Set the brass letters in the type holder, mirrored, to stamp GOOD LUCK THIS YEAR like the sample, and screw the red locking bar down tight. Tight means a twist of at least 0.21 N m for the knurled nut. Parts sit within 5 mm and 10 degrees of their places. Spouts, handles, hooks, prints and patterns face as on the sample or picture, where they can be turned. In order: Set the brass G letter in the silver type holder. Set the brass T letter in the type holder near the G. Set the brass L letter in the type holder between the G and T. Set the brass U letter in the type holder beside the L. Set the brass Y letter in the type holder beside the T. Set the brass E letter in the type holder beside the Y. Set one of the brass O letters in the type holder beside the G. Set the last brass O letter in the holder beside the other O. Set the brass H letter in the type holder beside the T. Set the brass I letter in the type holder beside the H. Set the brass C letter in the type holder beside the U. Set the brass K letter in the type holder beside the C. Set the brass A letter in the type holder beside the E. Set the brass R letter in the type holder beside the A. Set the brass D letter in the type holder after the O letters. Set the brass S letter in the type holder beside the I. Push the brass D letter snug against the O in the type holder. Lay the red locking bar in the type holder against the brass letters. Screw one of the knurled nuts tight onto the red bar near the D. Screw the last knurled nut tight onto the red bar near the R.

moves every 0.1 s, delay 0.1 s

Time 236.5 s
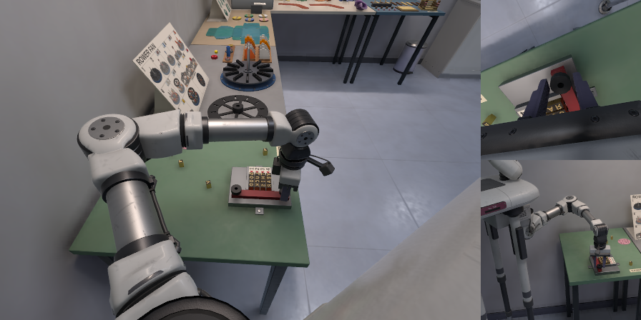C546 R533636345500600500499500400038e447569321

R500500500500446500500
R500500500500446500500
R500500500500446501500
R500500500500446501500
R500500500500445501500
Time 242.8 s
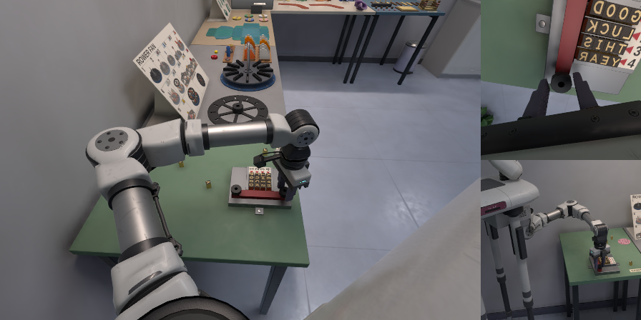C546 R533636345500600500465500594038e446577322

R500500500500477500500
R500500500500464501500
R500500500500454501500
R500500500500449501500
R499500500500448500500
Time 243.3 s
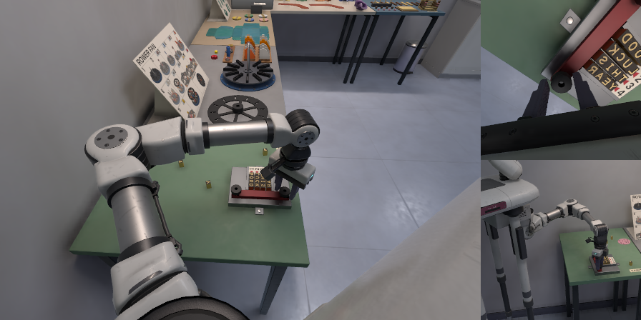C546 R533636345500600500413500549038e446575322

R500500500500449500500
R500500500500449501500e500498500
R500500500500449501500
R500500500500449500500
R500500500500448500500
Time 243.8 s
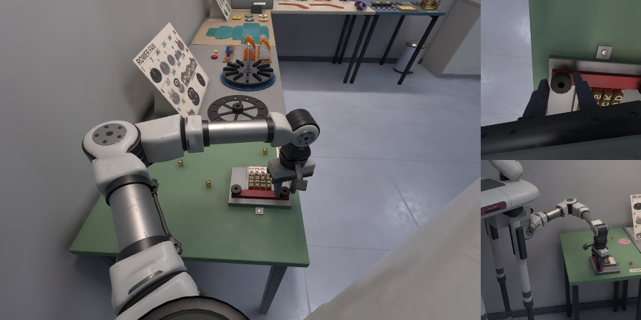C546 R533636345500600500410500457038e446573322

R500500500500448501500
R500500500500449501500
R500500500500449500500
R500500500500449500500e498499499
R500500500500450501500
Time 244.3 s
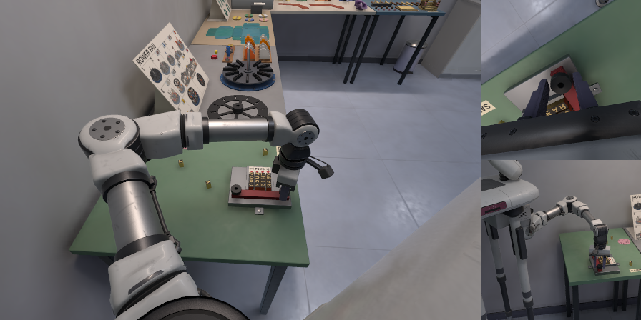C546 R533636345500600500484500401038e446570321

R500500500500457501500
R500500500500467500485
R500500500500480500500
R500500500500492500500
hold
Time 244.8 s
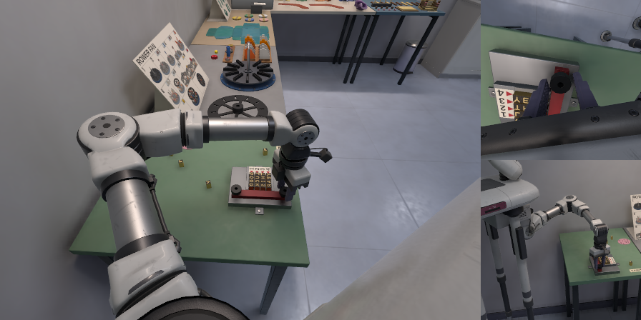C546 R533636345500600500535500406038e447569321

hold
R500500500500500500500
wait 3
R500500500500510500500
R500500500500522500500
R500500500500535500500
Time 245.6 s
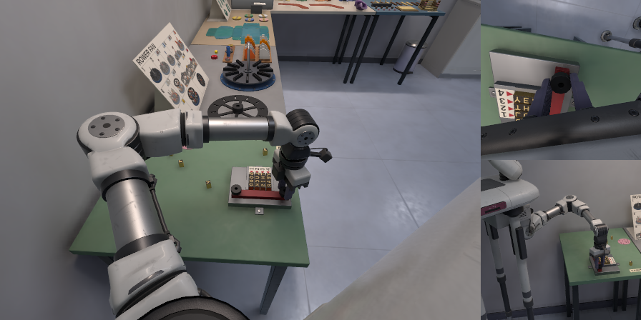C546 R533636345500600500525500403029e447569321

R500499500500545499500
R500499500500549499500
R500499500500549499500
R500499500500549499500
R500499500500550499500
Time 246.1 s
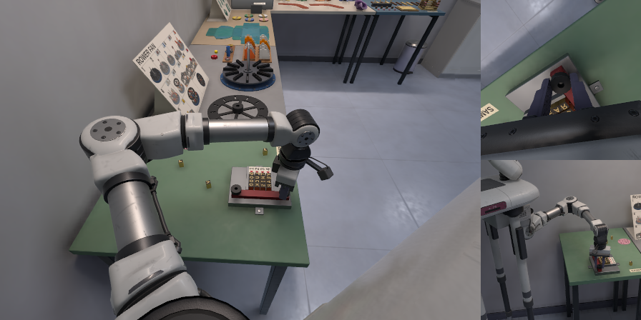C546 R533636345499600500445500417029e446572321

R500499500500550499500
R500499500500549499500
R500499500499549499500
R500499500499549499500
R500499500500542499500
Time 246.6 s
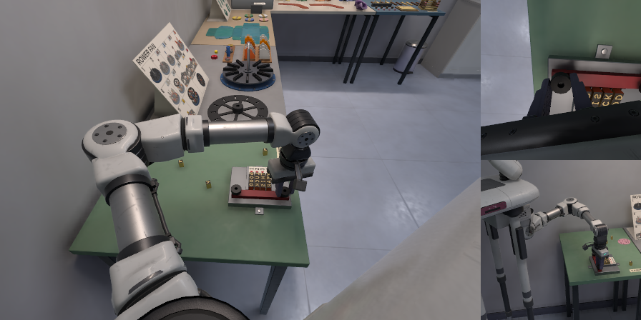C546 R533636345500600500400500494029e446574322

R500499500500533499500
R500499499500521500500
R500499499500511500500
hold
hold
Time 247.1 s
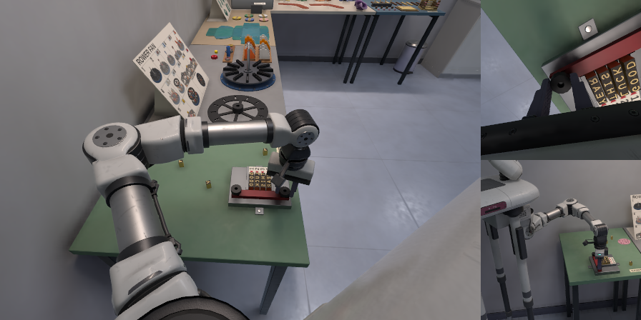C546 R533636345500600500406500534030e446575322

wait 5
R500498500500501500510
R500498500500501500508
hold
hold
hold
R500501500
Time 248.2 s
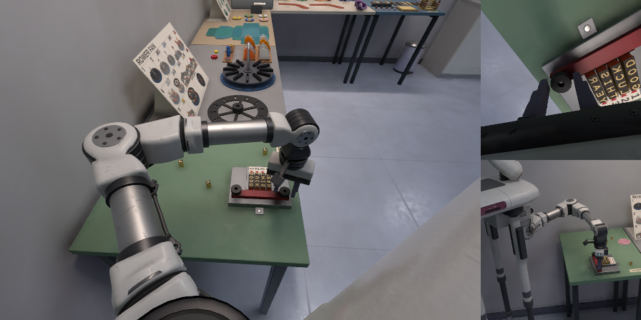C546 R533636345500600500406500535038e446574322

R500498500
R500493500
R500482500
R501470500
R505462496500500500532
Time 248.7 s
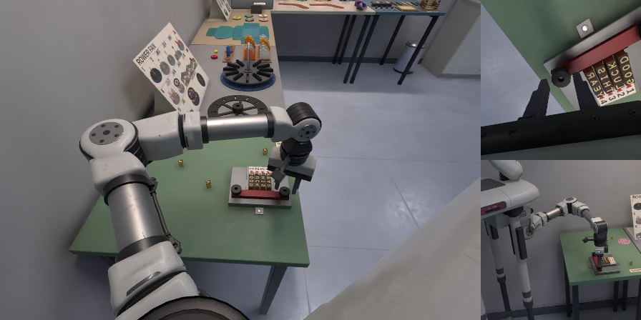C546 R533628345500600500406500535038e446571321

R512460490
R518464484
R522472480
R521482482
R514492488
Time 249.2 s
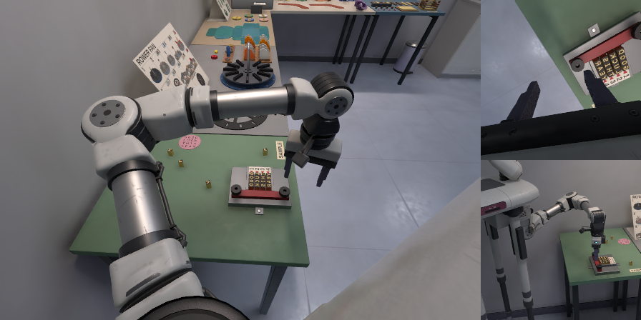C546 R543611337500600500406500535070e454561323

R507499494
hold
hold
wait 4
R500501501
hold
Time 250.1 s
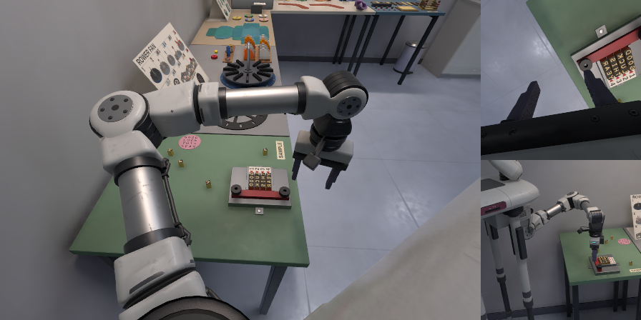C546 R545611335500600500406500535070e455561324

hold
hold
hold
hold
hold
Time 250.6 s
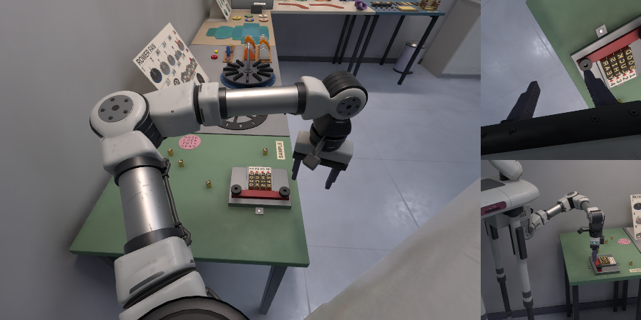C546 R545611335500600500406500535070e455561324

hold
hold
hold
hold
hold
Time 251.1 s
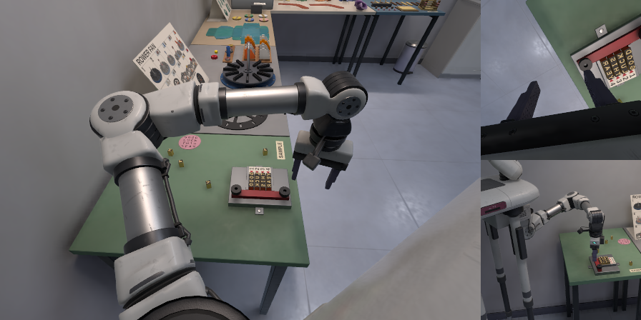C546 R545611335500600500406500535070e455561324

done
